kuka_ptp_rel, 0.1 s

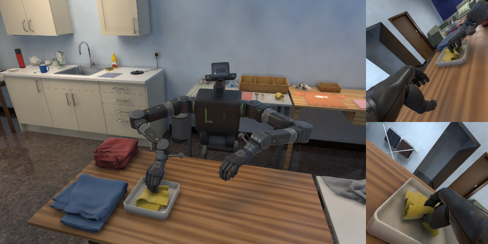R joints 93 50 -97 104 22 -58 83, 641 -222 42, 38 -2 -93, 92 -5 38, 8, tips 9 37 123, 21 59 125, 4 61 126, -12 56 122, -28 55 109. L joints 95 49 -79 99 87 -41 1, 598 113 153, 23 -25 -94, -63 70 -34, 51, tips 15 -14 125, 21 -79 126, 4 -80 126, -13 -80 122, -28 -82 110. Torso joints 182. Base. Camera 1516 150 843, -88 -23 -42, -25 97 -2

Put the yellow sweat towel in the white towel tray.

R: PTP_REL {A1 0.01, A2 0.06, A3 0.03, A4 0.03, A5 0.20, A6 0.12, A7 -0.08}
R: GRIP(0.0)
L: GRIP(50.3)
